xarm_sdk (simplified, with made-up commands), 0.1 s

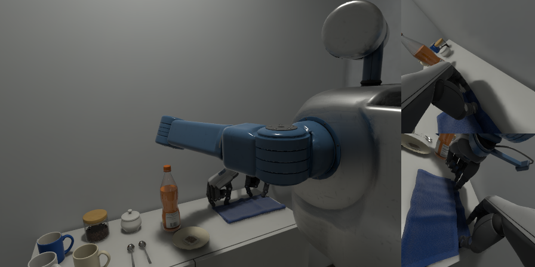R 693 -129 28, 0 0 -100, 62 79 0, 24, tips 22 35 177, 22 98 178, 9 62 106, -14 57 94, -30 55 85. L 701 90 29, 1 -1 -100, -21 -98 1, 24, tips 21 -34 177, 21 -98 178, 9 -61 105, -14 -57 94, -31 -55 85. Camera -350 626 636, 90 -39 -21, -40 -91 -5
right.set_servo_cartesian([693.2, -129.2, 27.7, -180.0, -0.3, 141.8])
right.set_gripper_position(147)
right.move_thumb(21.8, 35.1, 176.8)
right.move_index(21.9, 98.0, 178.1)
right.move_middle(9.0, 61.9, 105.6)
right.move_ring(-14.0, 57.0, 94.0)
right.move_little(-30.0, 55.3, 85.1)
left.set_servo_cartesian([700.8, 90.4, 29.4, 179.6, -0.4, -12.1])
left.set_gripper_position(152)
left.move_thumb(21.4, -34.3, 176.9)
left.move_index(21.3, -98.5, 178.2)
left.move_middle(8.8, -61.5, 105.2)
left.move_ring(-14.1, -57.0, 93.8)
left.move_little(-30.6, -55.4, 84.9)

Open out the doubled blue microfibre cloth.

right.set_servo_cartesian([693.8, -129.4, 24.4, -180.0, -0.3, 141.8])
right.set_gripper_position(149)
right.move_thumb(21.6, 35.1, 176.8)
right.move_index(21.7, 98.8, 178.2)
right.move_middle(9.1, 62.1, 105.3)
right.move_ring(-14.4, 56.8, 93.5)
right.move_little(-29.8, 56.0, 84.3)
left.set_servo_cartesian([700.0, 90.5, 26.3, 179.6, -0.4, -12.1])
left.set_gripper_position(149)
left.move_thumb(20.6, -34.4, 176.4)
left.move_index(20.9, -98.4, 178.1)
left.move_middle(8.7, -61.6, 105.4)
left.move_ring(-14.1, -57.0, 93.0)
left.move_little(-30.3, -55.4, 85.1)
